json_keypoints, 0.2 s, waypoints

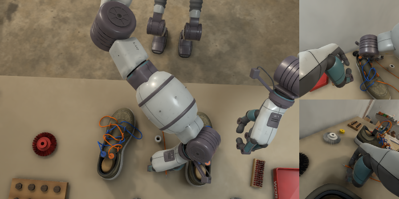R 952 46 -1, 16 7 -99, 21 -98 -3, 4, tips 24 40 133, 26 76 135, 9 54 93. L 825 250 180, 14 -30 -94, -99 -5 -14, 2, tips 24 -42 133, 27 -75 135, 9 -54 93. Base. Camera 980 5 1023, -27 -6 -96, -16 99 -1
{"right": {"points": [932.5, 37.6, 116.9, 949.0, 57.6, -0.9, 954.2, 33.7, -1.7], "thumb": [24.4, 40.3, 133.3], "index": [26.5, 75.7, 135.0], "middle": [8.8, 54.4, 93.0]}, "left": {"points": [807.2, 286.5, 293.2, 813.5, 249.7, 178.6, 835.6, 250.7, 181.7], "thumb": [24.3, -41.6, 132.8], "index": [26.7, -74.9, 135.0], "middle": [8.8, -53.9, 92.9]}, "base": [0.0, 0.0, 0.000]}

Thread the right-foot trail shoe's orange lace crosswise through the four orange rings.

{"right": {"points": [932.6, 37.5, 116.7, 949.4, 56.1, -1.2, 953.9, 35.2, -1.9], "thumb": [24.3, 44.2, 133.3], "index": [26.5, 72.7, 135.0], "middle": [8.0, 54.5, 93.4]}, "left": {"points": [806.4, 287.2, 293.6, 812.7, 249.5, 179.3, 835.1, 250.8, 182.4], "thumb": [24.4, -41.3, 132.9], "index": [26.7, -75.1, 135.1], "middle": [8.8, -54.0, 93.1]}, "base": [-0.4, 0.1, 0.000]}
